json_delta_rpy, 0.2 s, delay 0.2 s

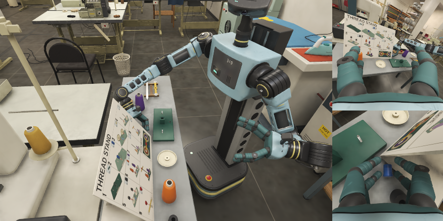R 551 -27 30, -24 66 -71, 91 41 7, 26, tips 19 -21 131, 19 22 131, -19 22 131, -19 -22 131. L 331 367 278, 73 -68 -7, -62 -70 35, 112, tips 19 66 131, 19 -66 131, -19 -66 131, -19 66 131. Base. Camera 725 631 754, -32 -68 -66, -91 42 1

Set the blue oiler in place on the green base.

{"right": {"grip": 0.12, "thumb": {"thumb_x": 0.0, "thumb_y": 0.9, "thumb_z": 1.0}, "index": {"index_x": 0.0, "index_y": 0.4, "index_z": 2.3}, "middle": {"middle_x": 0.0, "middle_y": 6.1, "middle_z": 1.7}, "ring": {"ring_x": 0.0, "ring_y": -6.1, "ring_z": 1.7}}}
